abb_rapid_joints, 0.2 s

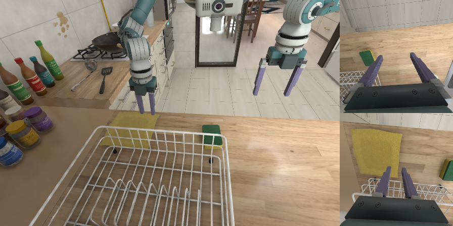R joints 34 32 -39 87 41 -98 31, 354 -231 114, 0 -7 -100, 1 100 -7, 30. L joints 67 50 -84 113 72 -85 63, 303 180 179, 0 0 -100, 0 100 0, 80. Torso joints 789. Camera 792 -32 507, -73 -19 -66, -17 98 -9
T_ROB_R: MoveAbsJ [33.7,32.4,-39.3,87.3,41.2,-98.4,30.7], vmax, fine, tool0;
T_ROB_R: g_MoveTo 30.3;
T_ROB_L: MoveAbsJ [67.5,49.7,-84.4,112.7,72.1,-84.8,63.1], vmax, fine, tool0;
T_ROB_L: g_MoveTo 80.0;
Set_torso [789.2];

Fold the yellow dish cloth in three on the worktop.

T_ROB_R: MoveAbsJ [33.9,32.7,-39.0,88.1,41.5,-99.2,30.9], vmax, fine, tool0;
T_ROB_L: MoveAbsJ [68.0,49.9,-84.1,113.2,72.7,-85.4,63.2], vmax, fine, tool0;
Set_torso [764.9];
